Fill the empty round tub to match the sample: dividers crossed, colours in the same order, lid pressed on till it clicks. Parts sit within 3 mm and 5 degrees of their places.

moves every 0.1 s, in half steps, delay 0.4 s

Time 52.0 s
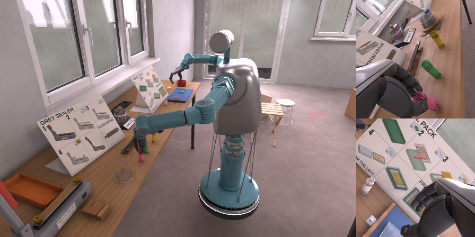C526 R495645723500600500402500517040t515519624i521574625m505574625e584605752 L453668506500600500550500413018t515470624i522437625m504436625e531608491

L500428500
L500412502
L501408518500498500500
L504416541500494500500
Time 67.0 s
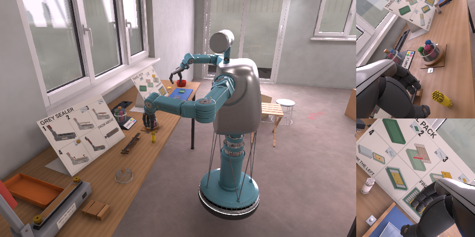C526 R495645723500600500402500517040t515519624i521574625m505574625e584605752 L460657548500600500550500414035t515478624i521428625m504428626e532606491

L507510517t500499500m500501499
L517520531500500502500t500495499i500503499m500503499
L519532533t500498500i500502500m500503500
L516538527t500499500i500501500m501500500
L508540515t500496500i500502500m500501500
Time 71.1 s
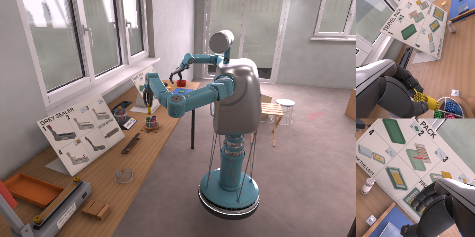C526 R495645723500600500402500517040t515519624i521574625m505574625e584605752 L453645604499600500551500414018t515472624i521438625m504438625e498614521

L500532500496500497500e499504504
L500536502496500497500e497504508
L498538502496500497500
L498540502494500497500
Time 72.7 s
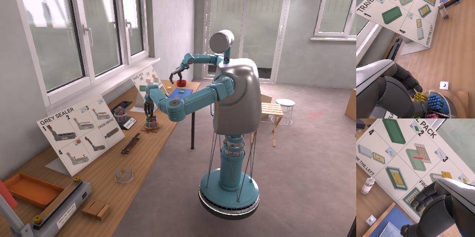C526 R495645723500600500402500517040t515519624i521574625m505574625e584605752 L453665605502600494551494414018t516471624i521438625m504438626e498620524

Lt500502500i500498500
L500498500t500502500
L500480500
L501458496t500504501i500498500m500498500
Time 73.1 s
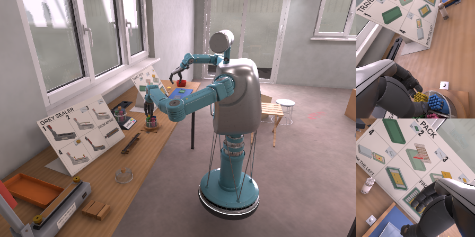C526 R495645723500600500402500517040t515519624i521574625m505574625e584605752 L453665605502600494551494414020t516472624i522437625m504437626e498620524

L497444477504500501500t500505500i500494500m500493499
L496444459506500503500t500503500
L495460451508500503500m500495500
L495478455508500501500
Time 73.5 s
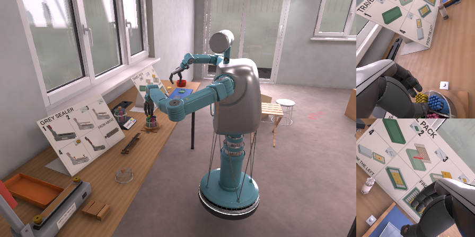C526 R495645723500600500402500517040t515519624i521574625m505574625e584605752 L453662605502600494551494414024t515474624i522435625m504436626e498619523

L496492473
hold
hold
hold
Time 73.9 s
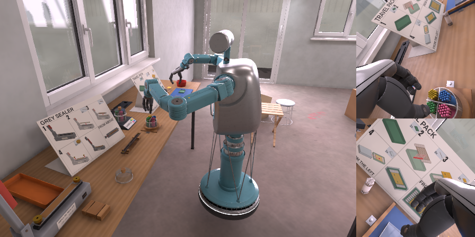C526 R495645723500600500402500517040t515519624i521574625m505574625e584605752 L452653597500600499551499414034t515478624i522429625m504429625e502616516

L508510511t500502500i499498500m500498500
L517520523t500508500i499492500m500492500
L518522527t500513500i500487500m500487500
L517520523500502502500t500517500i500484500m500484500
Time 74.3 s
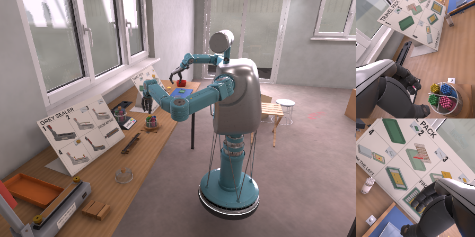C526 R495645723500600500402500517040t515519624i521574625m505574625e584605752 L452652595500600500551500414034t515478624i522429625m504428625e503616515

L510512514t500516500i500484500m500485500
hold
hold
L500500500
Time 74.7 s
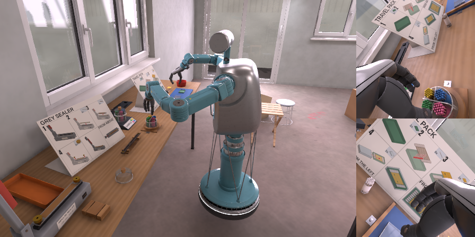C526 R495645723500600500402500517040t515519624i521574625m505574625e584605752 L455656600500600500551500414059t515490625i521416626m504416626e502618517

hold
hold
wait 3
L500504500
L500516500
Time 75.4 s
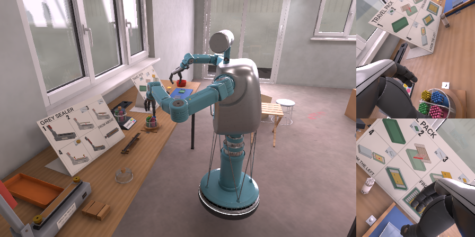C526 R495645723500600500402500517040t515519624i521574625m505574625e584605752 L456657600500600500551500414079t515501624i521406626m504406626e502618517

L500532500e502504498
L500540500
L500540500
L500530500
L500518500
L500512500
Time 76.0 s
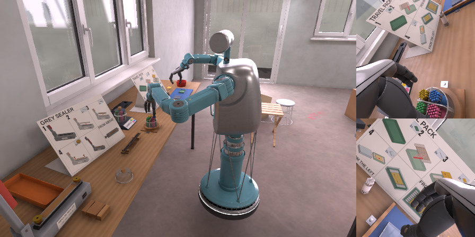C526 R495645723500600500402500517040t515519624i521574625m505574625e584605752 L456660600500600500550500414080t515501624i521406626m504406626e502619517

L500512500
hold
hold
Lt500498500i500502500m500502500
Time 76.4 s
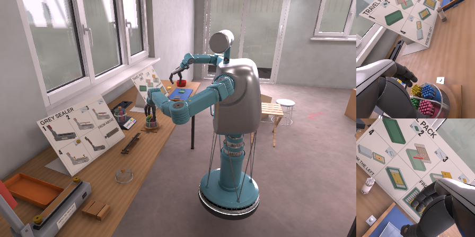C526 R495645723500600500402500517040t515519624i521574625m505574625e584605752 L456666600500600500551500414080t515501624i521406626m504406626e503621517

Lt500492500i500507500m500508500
Lt500489500i500511500m500511500
Lt500497500i500501500m500501500
Lt499500500i500500499m500501500
Lt500497500i500503500m500503500
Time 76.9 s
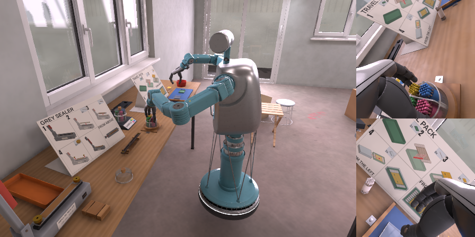C526 R495645723500600500402500517040t515519624i521574625m505574625e584605752 L456668600500600500551500414077t515500624i521407626m504407626e503622517

Lt500496500i500503500m500503499
Lt500499500i500502500m500502500
Lt500499500i500501500m500501500
Lt500497500i500503500m500502500
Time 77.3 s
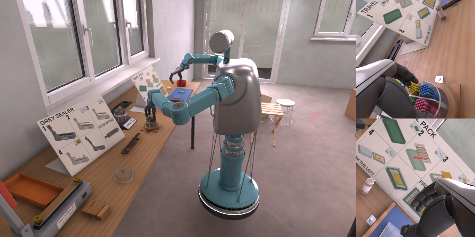C526 R495645723500600500402500517040t515519624i521574625m505574625e584605752 L456668600500600500551500414066t515494625i521412625m504413626e503621517

hold
Lt500496500i500503500
Lm500502500
hold
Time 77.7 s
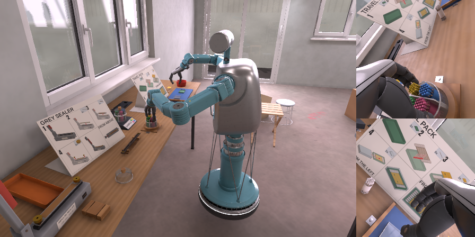C526 R495645723500600500402500517040t515519624i521574625m505574625e584605752 L456668600500600500551500414060t515491625i521415625m504416625e503621517

Lt500499500i500501500m500499500
hold
hold
Lt500504500i500495500m500494500
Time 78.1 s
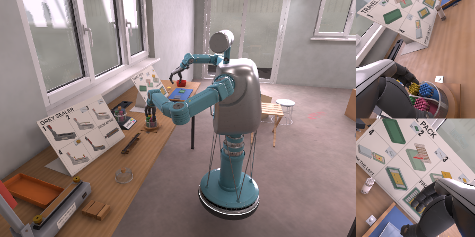C526 R495645723500600500402500517040t515519624i521574625m505574625e584605752 L456668600500600500551500414058t515490625i521417625m504418625e503621517

Lt500505500i500494500
Lt500505500
Lt500502500i500499500
L500488500
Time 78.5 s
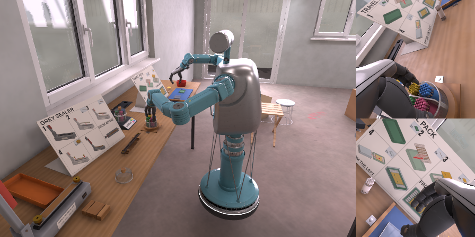C526 R495645723500600500402500517040t515519624i521574625m505574625e584605752 L456668600500600500551500414060t515491625i521416625m504416625e503621517

L500470500
L497448495t500495500i500505500m500506500
L494432489t500490500i500510500m500511500
L487434482t500489500i500512500m500512500
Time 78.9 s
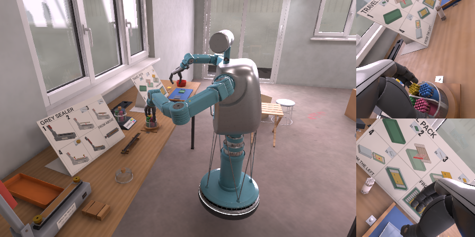C526 R495645723500600500402500517040t515519624i521574625m505574625e584605752 L456668600500600500551500414069t515495625i521411625m504411625e503621517

L480456473t500490500i500512500m500512500
L482478475t500491500i500505500m500505500
L490492486t500497500i500505500m500504500
Lt500497500
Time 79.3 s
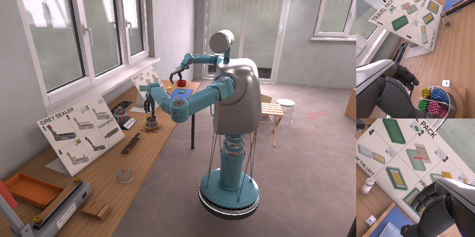C526 R495645723500600500402500517040t515519624i521574625m505574625e584605752 L454654598499600500550500414051t515487625i521420626m504421625e502617516

hold
Lt500496499i500503499m500502499
L500502488500496498500t500498500i501500500m500501500
L497502467500492498500i500499500
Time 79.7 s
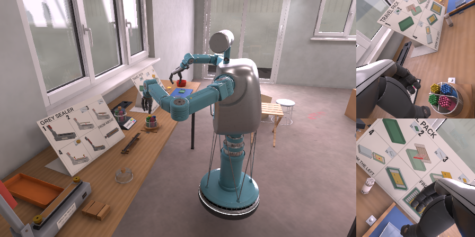C526 R495645723500600500402500517040t515519624i521574625m505574625e584605752 L452652595500600500550500414036t515480625i521428626m504428625e503615515

L493502440500486500500
L491504416500480500500
L491506399500476500500
L490504393500474500500
L490504391500474500500
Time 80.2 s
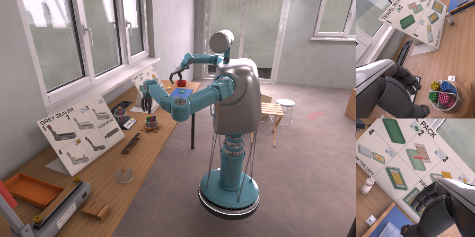C526 R495645723500600500402500517040t515519624i521574625m505574625e584605752 L451652590500600500554500416033t515477625i521429625m504429625e506615511

L488506391498474500500
L489506389498474500500
L490504391500474500500
L491504389500472500500
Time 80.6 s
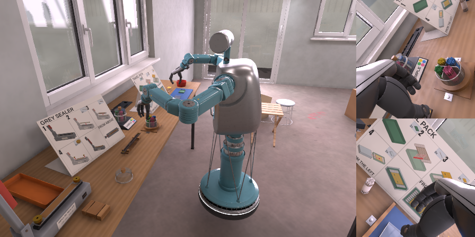C526 R495645723500600500402500517040t515519624i521574625m505574625e584605752 L449653569500600500568500427034t515477625i521428625m504429625e517612500

L488504391500472500500
L488504391500474500500
L490506391498474500500
L490506391498474500500
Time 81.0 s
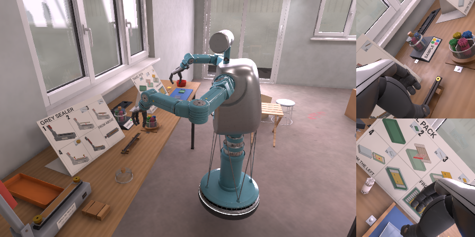C526 R495645723500600500402500517040t515519624i521574625m505574625e584605752 L446654545500600500581500441034t515477625i521428625m504429625e528608493

L488506391500474500500
L488504391500474500500
L488504391498474500500
L491506389498474500500
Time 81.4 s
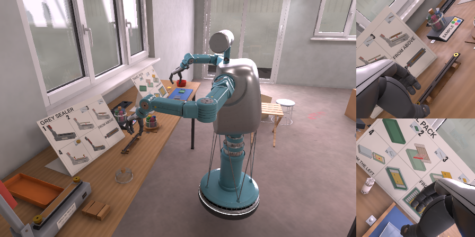C526 R495645723500600500402500517040t515519624i521574625m505574625e584605752 L444655522500600500591500459034t515477625i521428625m504429625e534605490

L490506391500472500500
L490504393498474500500
L489504399498476500500
L491504416498478502500
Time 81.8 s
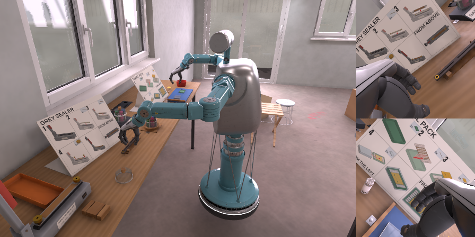C526 R495645723500600500402500517040t515519624i521574625m505574625e584605752 L441656498501600500597499477034t515477625i521428625m504429625e535604490

L493504438498484502500e478506509
L496500461498490500500e483500507
L497500483500496500500
hold
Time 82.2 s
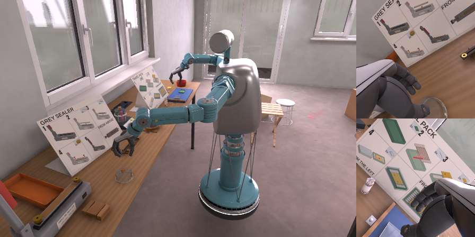C526 R495645723500600500402500517040t515519624i521574625m505574625e584605752 L439657476501600500600499495034t515477625i521428625m504429625e531607491

L500500500
hold
hold
L496522512t500497500i500503500m500503500
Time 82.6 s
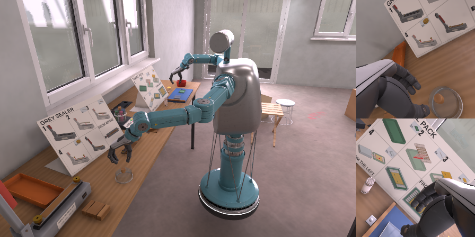C526 R495645723500600500402500517040t515519624i521574625m505574625e584605752 L438657469501600500600499502034t515477625i521428625m504429625e528607493

L493544521t500496499i500502500m500501500
L492558523500500502500t501491498i500505499m500503499
L495558519500500502500t500496500i500504500m500504500
L498550510i500504500m500505500
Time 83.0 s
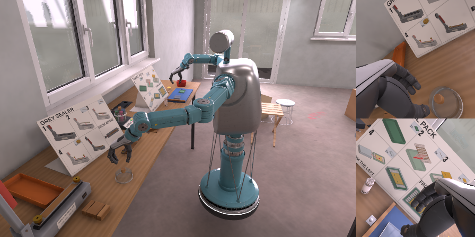C526 R495645723500600500402500517040t515519624i521574625m505574625e584605752 L438658469500600500600500502033t515477625i521429625m504429625e529607492

L500538502t500499501i500503501
L500520500t500497500i500504500m500505500
Lt500496500i500505500m500505500
Lt500495500i500506500m500505500
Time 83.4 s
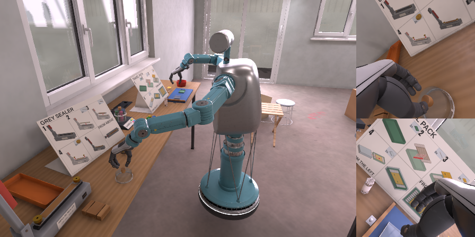C526 R495645723500600500402500517040t515519624i521574625m505574625e584605752 L437669474500600500600500501022t515471624i521434625m504433625e528610493

Lt500501500i500503500m501500500
Lt500494498i500503499m500502499
Lt501487496i500506497m500504498
Lt501485495i500507497
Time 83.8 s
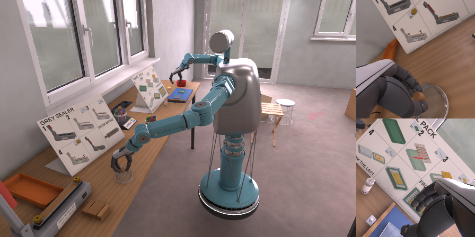C526 R495645723500600500402500517040t515519624i521574625m505574625e584605752 L437673474500600500600500501016t515470625i521438626m504438626e528611493

Lt501489497i500506498
L498496500i499507498m501505498
L500478500
L500454500
